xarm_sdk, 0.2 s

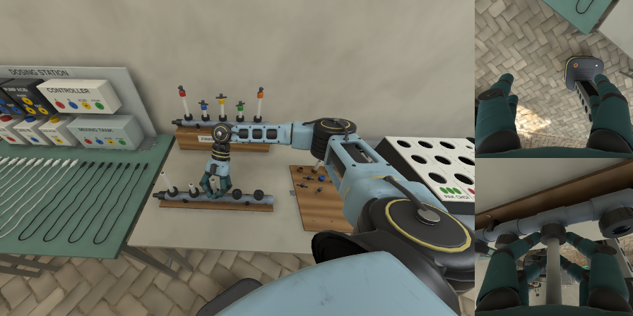R 426 -113 878, -36 43 -83, -77 -64 0, 30, tips 19 -24 131, 19 22 131, -19 7 126, -19 -7 126. L 328 376 1068, 0 0 -100, 0 -100 0, 112, tips 19 66 131, 19 -66 131, -19 -66 131, -19 66 131. Base. Head -29 47. Camera 122 -38 1389, 59 -34 -73, -49 -87 0
right.set_servo_cartesian([426.2, -112.6, 878.4, 179.9, 33.9, -50.1])
right.set_gripper_position(229)
right.move_thumb(18.6, -23.8, 130.8)
right.move_index(18.6, 22.5, 130.7)
right.move_middle(-18.6, 6.6, 126.4)
right.move_ring(-18.6, -6.8, 126.5)
left.set_servo_cartesian([327.6, 376.3, 1068.0, 180.0, 0.1, 0.0])
left.set_gripper_position(850)
left.move_thumb(18.6, 66.1, 131.0)
left.move_index(18.6, -66.1, 131.1)
left.move_middle(-18.6, -66.1, 131.0)
left.move_ring(-18.6, 66.1, 131.0)
base.move(0.0, 0.0, 0.0)
head.move(-29.4, 46.9)

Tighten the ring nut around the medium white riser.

right.set_servo_cartesian([428.9, -111.5, 879.0, 179.9, 33.9, -65.4])
right.set_gripper_position(114)
right.move_thumb(18.6, -10.3, 126.7)
right.move_index(18.6, 2.9, 124.2)
right.move_middle(-18.6, 3.7, 125.3)
right.move_ring(-18.6, -3.9, 125.3)
left.set_servo_cartesian([327.7, 376.5, 1067.9, 180.0, 0.0, 0.0])
base.move(-0.1, -0.1, 0.0)
head.move(-29.3, 46.9)
